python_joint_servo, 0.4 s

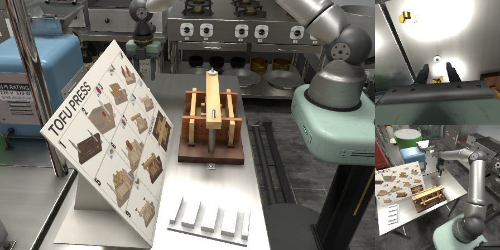R joints 39 55 45 79 -41 62 -72, 641 -142 62, 0 0 -100, -99 10 0, 44. Torso joints 535. Camera 443 861 522, 4 -83 -55, -100 -5 1
arm.servo_j([0.686, 0.967, 0.778, 1.378, -0.708, 1.082, -1.262])
arm.gripper.move(0.044)
torso.move(0.535)

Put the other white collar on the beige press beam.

arm.servo_j([0.674, 1.003, 0.751, 1.387, -0.728, 1.033, -1.250])
